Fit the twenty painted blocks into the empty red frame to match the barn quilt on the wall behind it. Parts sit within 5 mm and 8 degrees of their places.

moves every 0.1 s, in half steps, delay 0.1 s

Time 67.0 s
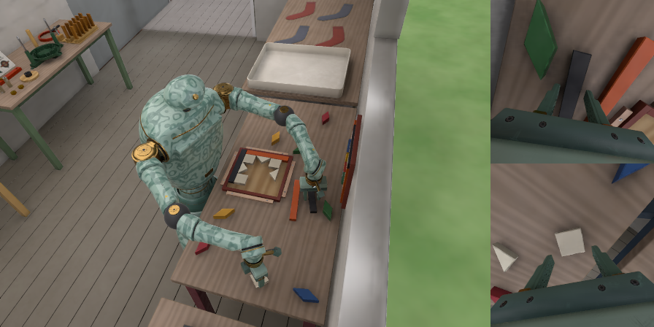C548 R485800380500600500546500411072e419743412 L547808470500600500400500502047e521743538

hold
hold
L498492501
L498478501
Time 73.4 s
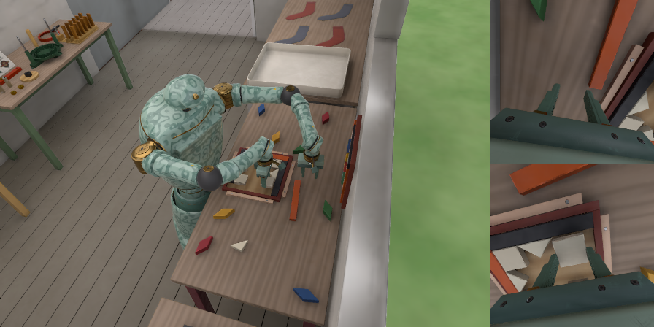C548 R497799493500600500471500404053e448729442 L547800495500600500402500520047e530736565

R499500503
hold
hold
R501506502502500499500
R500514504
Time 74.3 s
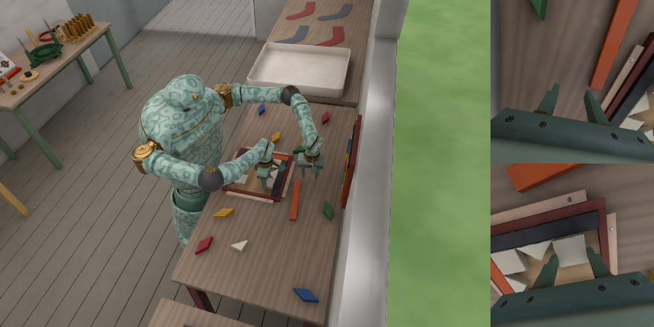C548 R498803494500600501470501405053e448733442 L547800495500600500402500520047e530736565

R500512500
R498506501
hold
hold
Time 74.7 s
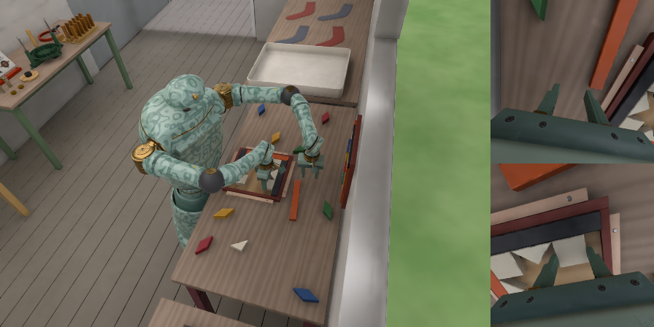C548 R498806494500600501470501405053e448734443 L547800495500600500402500520047e530736565

hold
R500500500500500500510
R500500500500500500508
hold
hold
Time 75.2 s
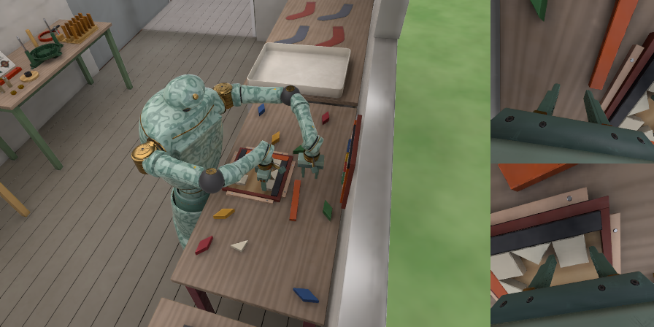C548 R498806494500600501470501405061e449734443 L547800495500600500402500520047e530736565

R497490495500498500500 L495498496
R494478485500496500500 L491498489
R486470469500494500500 L483498480
R478472450500490500500 L478498474500498500500
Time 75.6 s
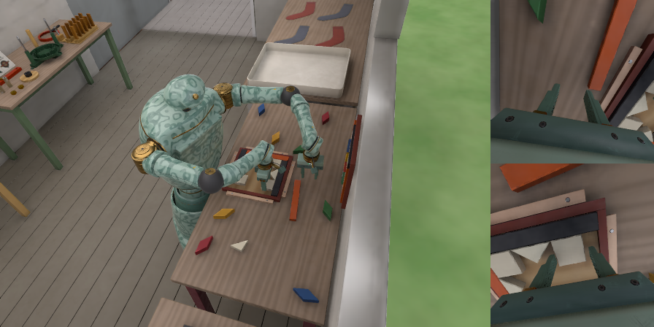C548 R497804492500600501471501404061e448733441 L546800494500600500402500520047e530736564

R472478428500484500500 L472498465
R465490409501480502500 L467498457
R461498395501478502500 L462498451
R457500388498476501500 L458498446
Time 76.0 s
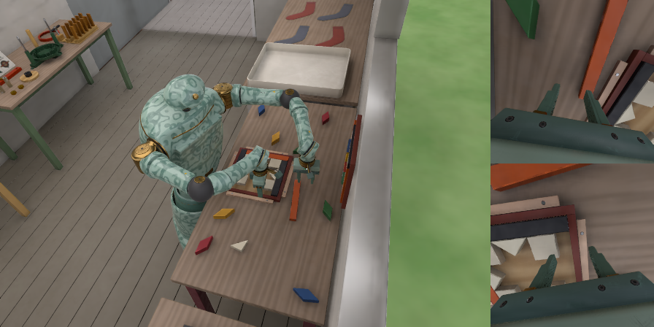C548 R491799477500600501482501402061e439731428 L541800487500600500402500519047e529736558

R457498388498476501500 L459498447
R457498388500476500500 L464500454
R456500387500476500500 L472500465
R456502387498476501500 L481498476
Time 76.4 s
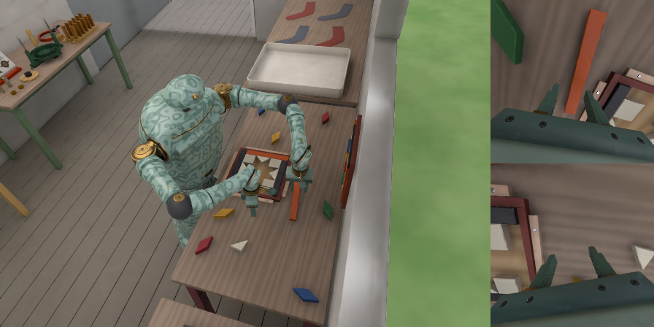C548 R482799452501600501501501400061e421733413 L532800475500600500402500519047e526736547

R459500392498478501500 L489498486
R462498401498480501500 L493498492
R468498414498482501500 L496500498
R474498432498486501500
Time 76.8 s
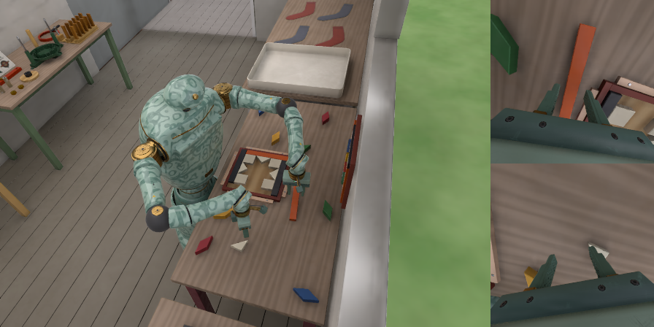C548 R473800428500600501518501402061e404736405 L529799471500600500402500519047e524736543

R479500449498490501500
R487500466500492500500
R493498481
R497498490
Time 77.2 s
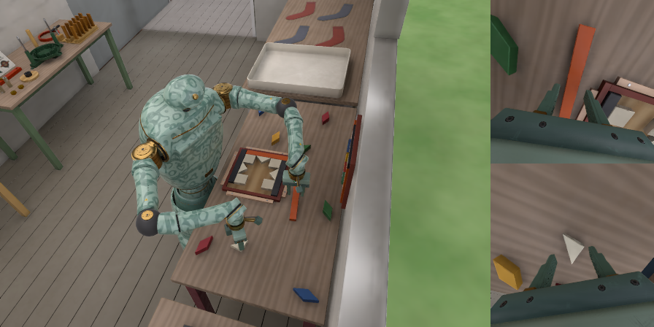C548 R468800416500600501527501404061e397737403 L529800471500600500402500519047e524736543

R498498497
hold
hold
L497512499
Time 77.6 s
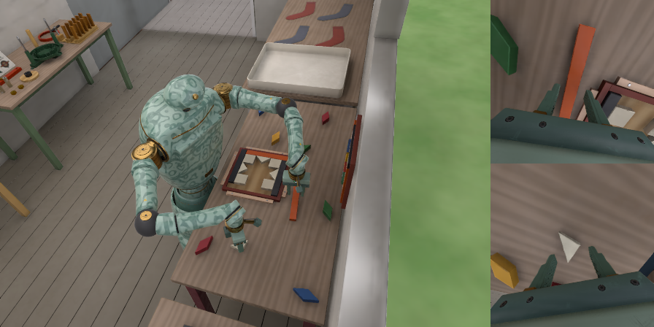C548 R468799415500600501527501404061e396738403 L529800471500600500402500519047e524736543

L496526498497500499500
L496532498
L499530498
L500522500
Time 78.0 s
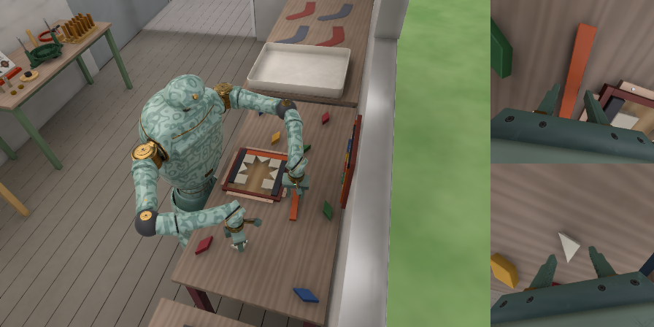C548 R468799415500600501527501404061e396737403 L529805471500600499402500519047e524740543

L498514501
hold
hold
hold
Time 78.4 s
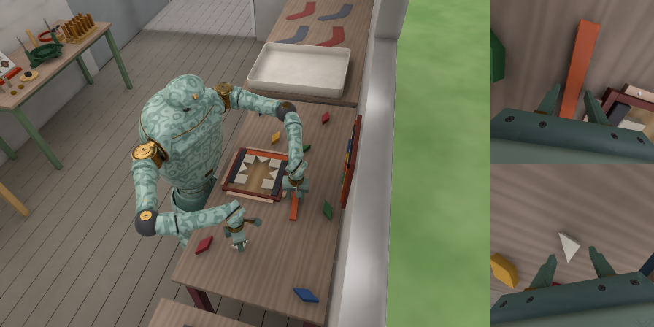C548 R468799415500600501527501404061e396737403 L529808471500600499402500519047e524742543

L500500500500500500472
hold
L498498501
hold
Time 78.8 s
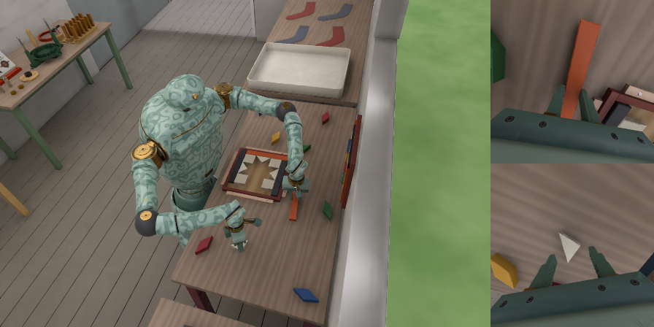C548 R468799415500600501527501404061e397737403 L529808471500600499402500519028e524742543

L500492500
L500478500
L495464503500504500500
L489452504500510500500e503466505
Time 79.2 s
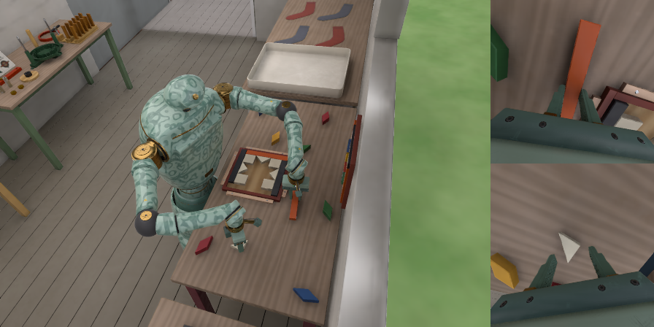C548 R468799415500600501527501404061e397738403 L529805471500600499402500520028e524741543

L479452508500520500500
L466462513501532502500
L452478517501544502500
L438492521501554502500
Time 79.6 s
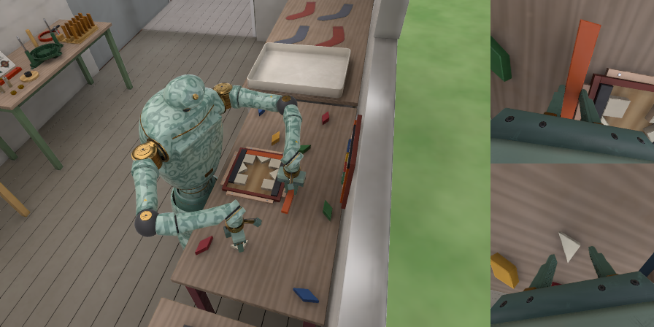C548 R468799415500600501527501404061e396738403 L523797473500600499408500538028e525735545

L430498523500562500500
L426498525500568500500
L425498526503570501500
L425498526503568501500
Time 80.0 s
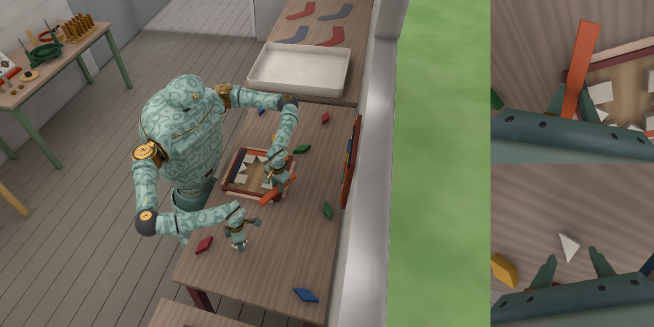C548 R468799415500600501527501404061e396738403 L508796478500600499436501577028e526736548

L422500525501568502500
L424500524501570502500
L426500525500568500500
L433500524500560500500
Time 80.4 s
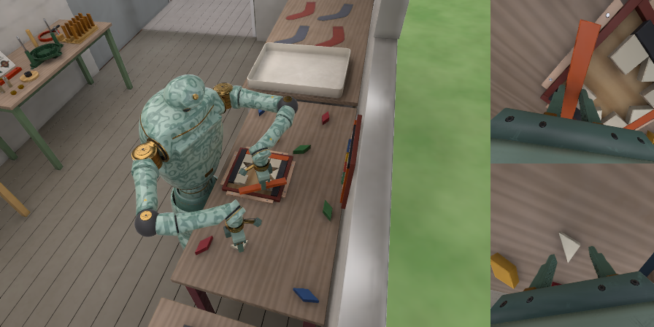C548 R468799415500600501527501404061e396738403 L491796484500600500485500599028e526738548

L441502519501552502500
L454508516501542502500
L466512513500530500500
L477510509500520500500
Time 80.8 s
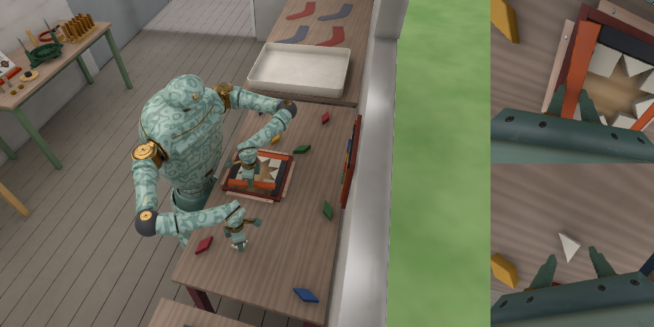C548 R468799415500600501527501404061e397738403 L479798488500600500524500597028e524741544

L486506504500512500500
L492502502500506500500
L497500502500502500500
hold
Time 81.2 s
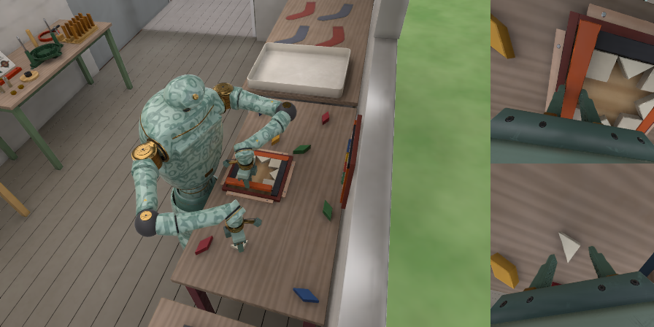C548 R468799415500600501527501404061e397738403 L477799488500600500529500596028e524742543

hold
R501514502 L497506499
R503528501499500498500 L496516498498500501500
R503532501 L499518498
R501530502 L500516500
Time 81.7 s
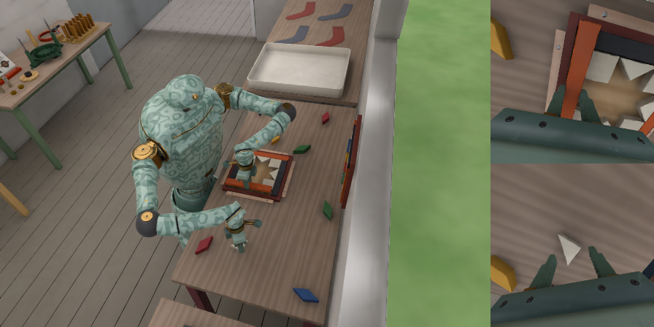C548 R468803415500600500527500404061e397739403 L476801488500600500530500596028e524744543

R499522503 L500516500
R498514501 L498518501
L498512501
L498506501
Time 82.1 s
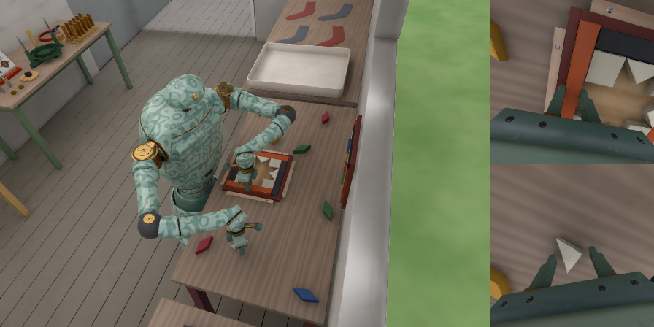C548 R469808415501600500527500404061e397742403 L476805488499600500530501596028e524748544

L498502501
hold
hold
R498498501500500500470 L498500501500500500529
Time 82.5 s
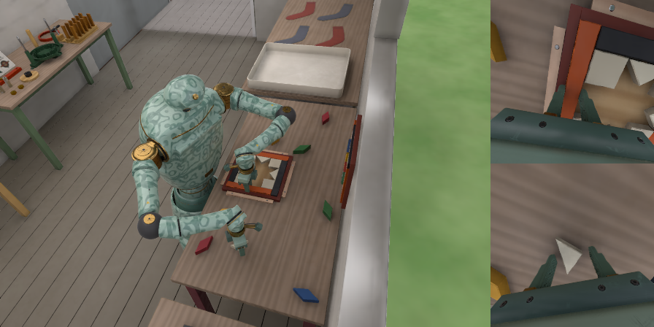C548 R469808415501600500527500404061e397742403 L476806488499600499530501596028e524748544

hold
hold
hold
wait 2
R500492500 L500492500
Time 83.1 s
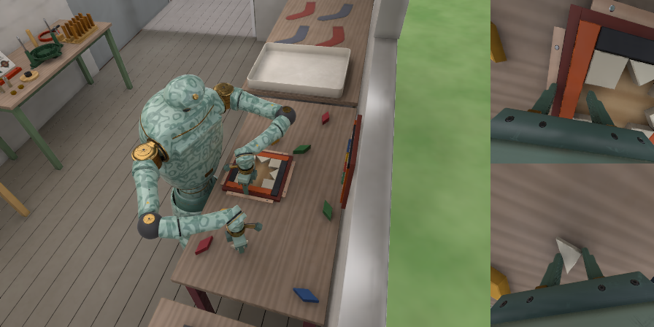C548 R469808415501600500527500404037e397742403 L476806488499600499530501596057e524748544

R500480500 L500478500
R500464504500496500500 L506468503
R501454513500490500500 L515462505500498500500
R504456526500480500500 L528470516500492500500
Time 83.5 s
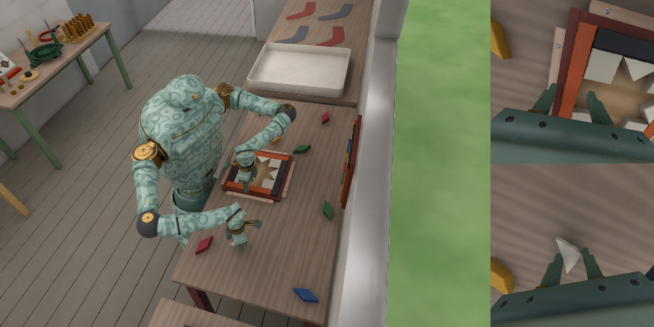C548 R469803415501600500529500404037e397740403 L477801488499600500529501596057e524745544

R506466538500468500500 L542486528500486500500
R508478553501454502500 L553498543500482500500
R512490567501442502500 L561500559500478500500e521504583
R514498578500434500500 L562498573500476500500
